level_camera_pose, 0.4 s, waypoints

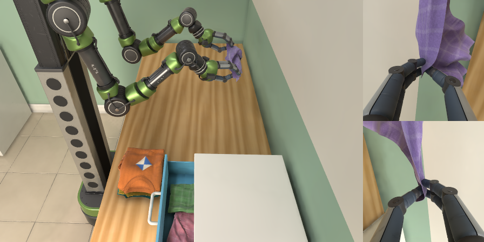R 213 622 971, 96 20 17, 21 -98 -2, 0, tips 0 -3 146, 12 4 148, -12 4 147. L 222 625 1214, 95 21 -23, -21 98 -1, 0, tips 0 7 147, 12 -4 147, -12 -6 149. Base. Camera 1765, -1 67 74, 100 1 0
R553656493596520517521402498000t500500500i500500500m500500500 L555656554595521477479598499000t500500500i500500500m500500500 B500500500

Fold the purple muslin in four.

R553656492596520517521402498001t500525485i500478488m500481490 Lt500493497i500506498m500508496
